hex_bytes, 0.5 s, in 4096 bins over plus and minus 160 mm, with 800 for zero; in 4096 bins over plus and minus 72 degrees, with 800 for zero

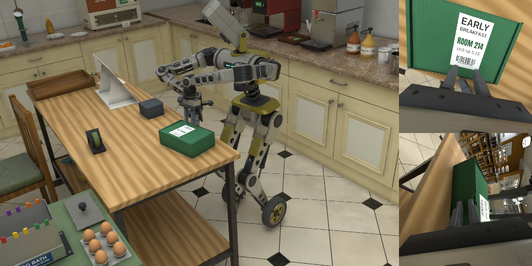R -88 919 1833, -1 37 -93, -11 -92 -37, 13. L -122 867 1795, -10 99 -10, -71 0 71, 36. Base. Camera 1781, -4 46 88, 100 8 0

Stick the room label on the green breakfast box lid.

B2C993633800800800A207FF2D04D7800800800AD5800800800
